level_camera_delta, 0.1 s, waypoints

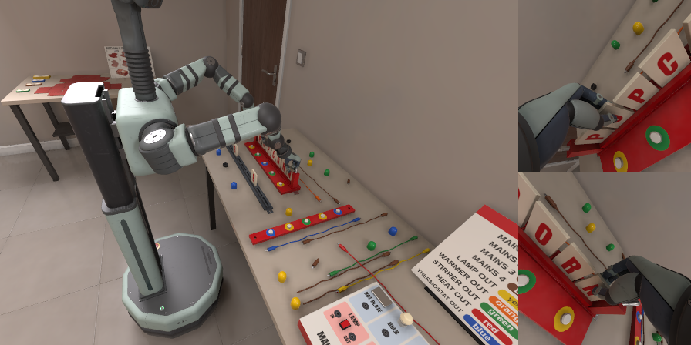R 191 635 882, 5 100 -5, 91 -3 40, 2, tips 13 31 104, 19 45 105, 5 45 105, -8 37 47. L 79 637 1143, -3 100 7, -89 1 -47, 1, tips 13 -31 105, 21 -44 106, 5 -46 105, -9 -36 46. Base. Camera 714, 4 60 80, 100 -7 0

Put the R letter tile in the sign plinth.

R499501500500500500499t500501499i500499499m500499499r500500500 L500499500499500499499t501498499i499501500m500501499r500500500 B500501500
